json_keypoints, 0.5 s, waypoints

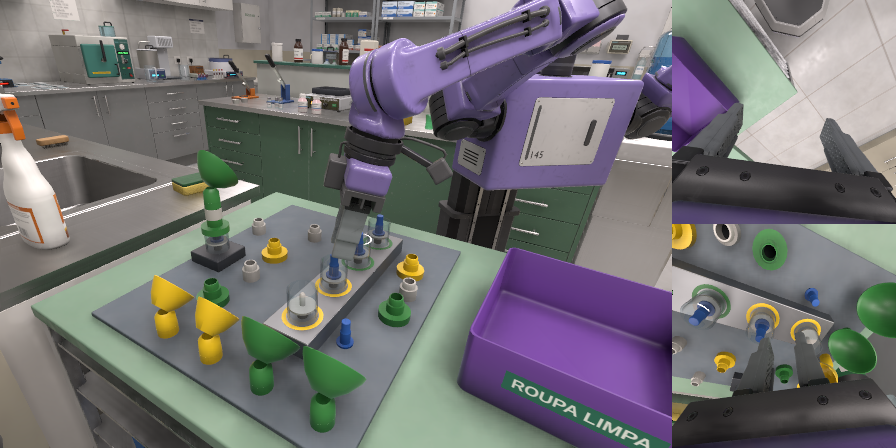R 397 -563 135, -4 -20 -98, 98 -18 -1, 28. L 424 18 282, 0 0 -100, 0 100 0, 94. Base. Camera 810 -666 371, -88 19 -44, 20 98 4
{"right": {"points": [402.2, -538.7, 252.4, 373.4, -558.8, 135.2, 420.5, -567.2, 134.8]}, "left": {"points": [423.4, 17.8, 402.2, 423.5, 74.7, 282.2, 423.6, -39.3, 282.2]}, "base": [0.0, 0.0, 0.000]}

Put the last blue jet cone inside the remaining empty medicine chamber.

{"right": {"points": [444.1, -563.2, 237.4, 421.7, -554.8, 117.4, 463.3, -578.6, 117.5]}, "left": {"points": [423.2, 18.1, 402.2, 423.3, 75.0, 282.2, 423.3, -39.0, 282.3]}, "base": [0.1, 0.0, 0.000]}
